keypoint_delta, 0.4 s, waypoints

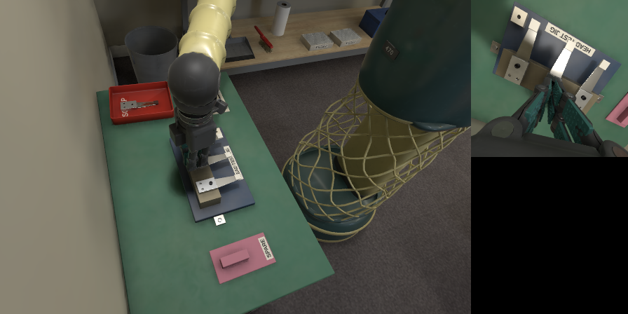R -36 531 360, -1 100 0, 52 0 -86, 6. Camera 605, 9 81 57, 99 -11 0

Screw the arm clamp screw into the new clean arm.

R499500513523501498482500502
